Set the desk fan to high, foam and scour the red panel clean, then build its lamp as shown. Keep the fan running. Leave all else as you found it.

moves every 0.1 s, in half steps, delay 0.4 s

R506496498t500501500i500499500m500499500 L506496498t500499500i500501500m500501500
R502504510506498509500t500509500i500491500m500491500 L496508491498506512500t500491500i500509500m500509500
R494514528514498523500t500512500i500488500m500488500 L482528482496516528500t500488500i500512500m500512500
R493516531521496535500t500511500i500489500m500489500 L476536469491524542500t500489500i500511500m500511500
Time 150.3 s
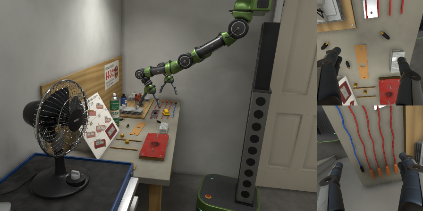C517 R531639805500600500405500531126t500425646i512574647m488574647e591553781 L492636694500600500595500469126t500575645i512426647m488426647e553550674

R495504519524496542500t500510499i500490499m500490499 L478526462488528550500t500489500i500511500m500511500
R506486498523496547500t500511500i500489500m500489500 L490506454484530556500t500489500i500511500m500511500
R514466477522496549500t500511500i500489500m500489500 L504482446480532558500t500489500i500511500m500511500
R524448458522498554500t500502500i500498500m500498500 L519460440477532561500t500499500i500501500m500501500
R534426441520498559500t500516500i500488500m500488500 L535434432474534563500t500484500i500512500m500512500
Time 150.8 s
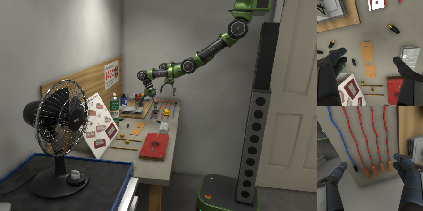C517 R529641809486599508406485529106t500438646i512561647m488561647e597560780 L488641691483599498590514459107t500563646i512439647m488439647e559558673

R546410427518498560500t500504500i500496500m500496500 L548412427472534563500t500496500i500504500m500504500
R556396419514498557500i500498500m500498500 L561394428470530560500t500497499
R558390414513498553500i500501500m500501500 L567386432472524554500
R558390414511498547500 L570386439474518547500
R556392415507498543500 L570386443475514540500
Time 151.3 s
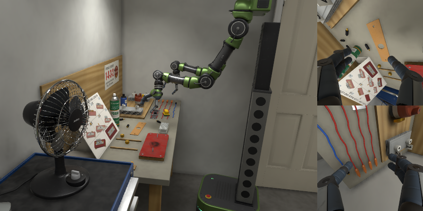C517 R532631802449583523419445521076t500454646i512547647m488547647e625582767 L489634678441581493564541435077t500547646i512452647m488452647e588581664

R556394415504498537500 L572386449478512535500
R553400418503498533500 L571390452480510530500
R547410425501500528500 L563402459483508526500
R537430437500500522500 L552420468487504521500
R524458462 L531452481492502512500
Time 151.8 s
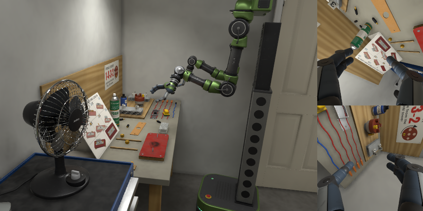C517 R543609785424559528443419515078t500452646i512547647m488547647e655589756 L502611665416554493536545419078t500548645i512453647m488453647e621589652

R508482484500498506500
R501496497 L502496499
hold
hold
hold
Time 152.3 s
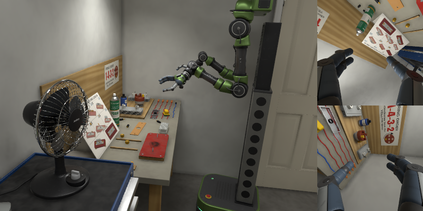C517 R552590770414543529459410513078t500452646i512547647m488547647e669589755 L515590656408537492524541412078t500548645i512453647m488453647e638589646

hold
R506498498 L506498498
R506498498
L504498498
hold
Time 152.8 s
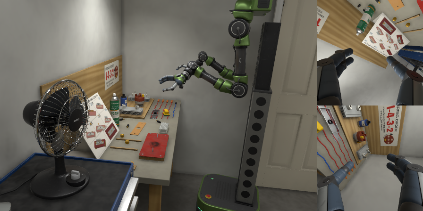C517 R552590770414542528460409513078t500452646i512547647m488547647e670589755 L514590656408537492524540412078t500548645i512453647m488453647e638589645

hold
hold
B503505501
B508513504
B513521506
B517528508
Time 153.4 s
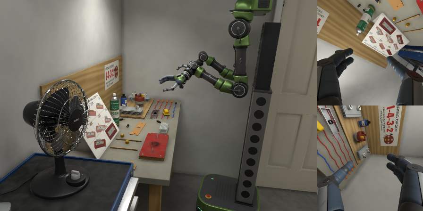C517 R552590770414542528460409513078t500452646i512547647m488547647e671589755 L515590656408537492524540412078t500548645i512453647m488453647e638589645

B521535510
B525542512
B528548514
B531552515
B533556517
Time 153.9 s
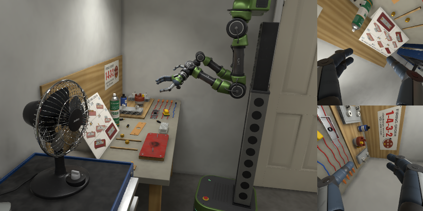C517 R545590763413542527460409513078t500452646i512547647m488547647e663589749 L509590648408537491525540412078t500548645i512453647m488453647e632589639

B535559517
B536561518
B536561518
B536561518
B535559517
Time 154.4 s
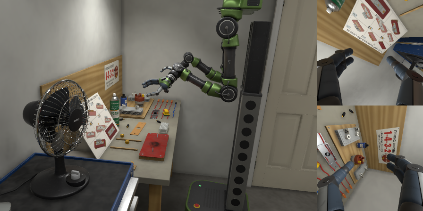C517 R516590733412542522459409510078t500452646i512547647m488547647e637589729 L487590617408537485530540414078t500548645i512453647m488453647e613589618

B534557516
B532553515
B529549514
B526543513
B522537511
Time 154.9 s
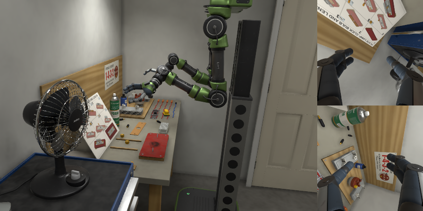C517 R485590697411542516458409507078t500452646i512547647m488547647e608589702 L464590580410537479536540416078t500548645i512453647m488453647e590589589

B519531509
B514524507
B509515505
B504507502
hold
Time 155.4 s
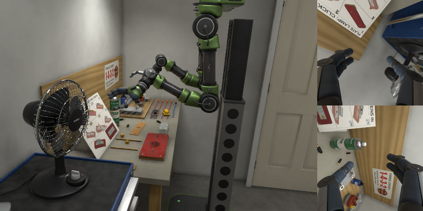C517 R465590671410542512458409505078t500452646i512547647m488547647e586589680 L449591552411537475540541418078t500548645i512453647m488453647e574589567

hold
hold
hold
hold
hold
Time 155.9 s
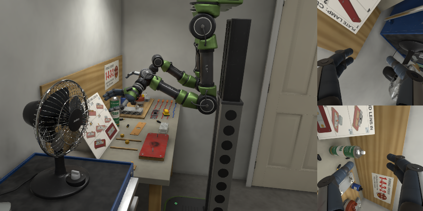C517 R460590664410542511458409505078t500452646i512547647m488547647e580589674 L446590545411537474541540418078t500548645i512453647m488453647e570589560

hold
hold
hold
R502502502 L502500502
R502512500e498514500 L502512500e498514500
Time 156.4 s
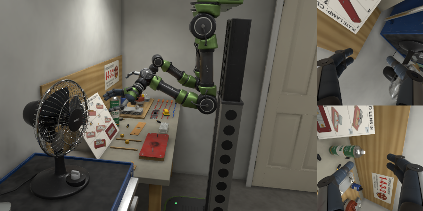C517 R460590665410542511458409505078t500452646i512547647m488547647e579589674 L446590546411537474541540418078t500548645i512453647m488453647e570589560

R502530500e498532500 L502530500e498532500
R502548500e500548500 L502548500e500548500
R502556500e502552500 L502556500e502552500
R502558500e504552501 L502558500e502552500
R502550502e500552500 L502550500e500550500
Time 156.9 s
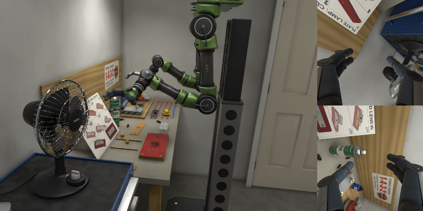C517 R461591665410542511458409505078t500452646i512547647m488547647e579589674 L446591546411537474541540418078t500548645i512453647m488453647e570589560

R504534501e496544499 L504534501e498544500
hold
R502502500
L502498500
hold
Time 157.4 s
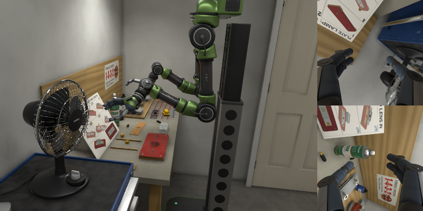C517 R461604665410542511458409505078t500452646i512547647m488547647e580600674 L446604546411537474541540418078t500548645i512453647m488453647e570600560

hold
Rt500492500i500508500m500508500 L505504462499496496500t500492501i500507500m500507500
L508510423497492494500t500487501i500511500m500511500
L509516386496490491500t500488500i500511500m500511500
L512518369496488489500t500499500i500501500m500501500
L512518361496486489500t500487497i500511498m500511498
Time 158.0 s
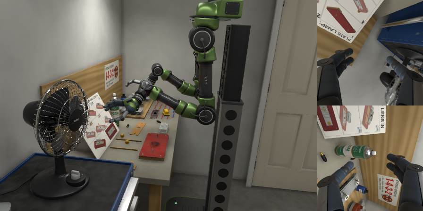C517 R461605665410542511458409505078t500452646i512547647m488547647e579604674 L446605546411537474541540418078t500548645i512453647m488453647e570603560

L512518359496484489500t500497500i500504500m500504500
L512518359496484489500t500498500i500502500m500502500
L512520359498484488500i500500501m500500501
L512518359498486488500t500501500i500501500m500501500
L512518359498486490500
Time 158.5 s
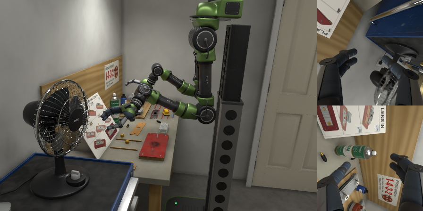C517 R461605665410542511458409505093t500444646i512554647m488554647e579604674 L447608523416543467549535420055t500535646i512464647m488464647e568603563

L512518359498484490500
L512520359498484488500
L510520360498484488500
L505520367498484490500
L489524390497488493500
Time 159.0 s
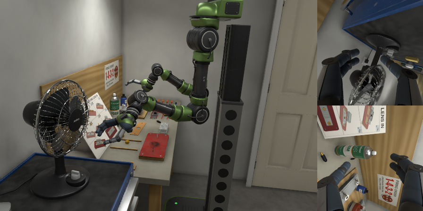C517 R460605665410542511458409505093t500444646i512554647m488554647e579604674 L449613491423549458560529425048t500533645i512467647m488467647e557604562

L473526422
L474520460500496498500
L487510484
hold
hold
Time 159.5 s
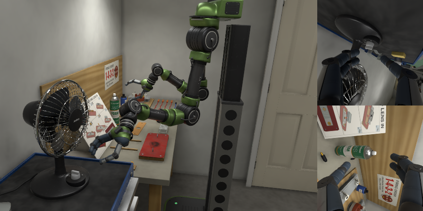C517 R461605665410542511458409505093t500444646i512554647m488554647e579604674 L450618461433554449570524432048t500533645i512468647m488468647e543603552

hold
hold
hold
L500498502
R500500502 L499496504
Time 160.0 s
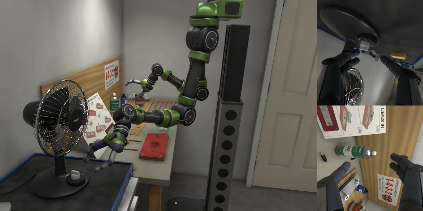C517 R460605665410542511458409505093t500444646i512554647m488554647e579604674 L447621455434554448571523433048t500533645i512468647m488468647e539601548

hold
hold
hold
L484508493498500498500t500497500i500504500m500504500
L467520486497502496500t500489498i500508499m500508499
L452528481495502497500t500497500i500503500m500503500
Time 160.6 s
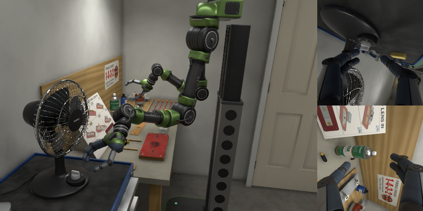C517 R460605665410542511458409505093t500444646i512554647m488554647e579604674 L446621456434554448571523433048t500533645i512468647m488468647e538601548

L450530481495504497500t500487497i500511498m500511498
L452528481t500503501i500499500m500499500
L458522484498502498500
L474514491i500495501m500495501
hold
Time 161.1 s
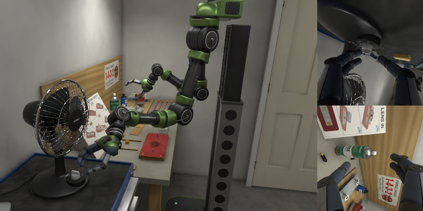C517 R460605665410542511458409505093t500444646i512554647m488554647e579604674 L440625453434554447571520432037t500527645i512473646m488473646e534600546

hold
hold
hold
hold
L502498500502498502500t500495500i500505500m500505500
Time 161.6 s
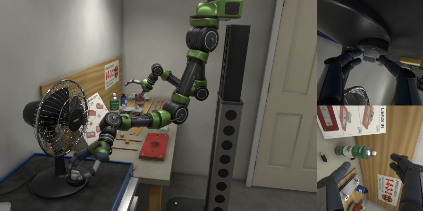C517 R460605665410542511458409505093t500444646i512554647m488554647e579604674 L433629450434554448570519431040t500529645i512472646m488472646e528597542

L502500500505496505500
Lt500495500i500505500m500505500
Lt500495500i500505500m500505500
Lt500495500i500505500m500505500
L504496501500502500500t500497499i500502499m500502499
L504498499502522500500t500490496i500508497m500508497
L506498497502542500500t500480491i500515494m500515494
